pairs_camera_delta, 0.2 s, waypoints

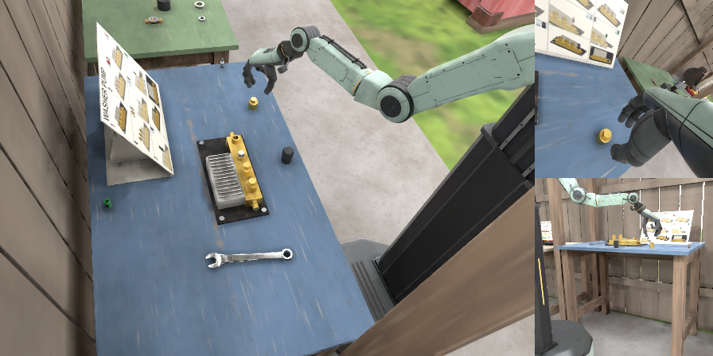R -28 -318 1323, -11 59 80, -84 -49 24, 45, tips 20 24 149, 31 88 150, 9 88 150, -13 48 80. Base. Camera 1817, 11 -59 -80

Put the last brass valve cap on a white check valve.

position x=-1 y=+3 z=+4 rotation rx=+0.1 ry=+0.0 rz=+0.2 grip=-1 thumb thumb_x=+0 thumb_y=+0 thumb_z=+0 ring ring_x=+0 ring_y=+0 ring_z=+0 | base forward=+0 left=+0 turn_left=+0.0
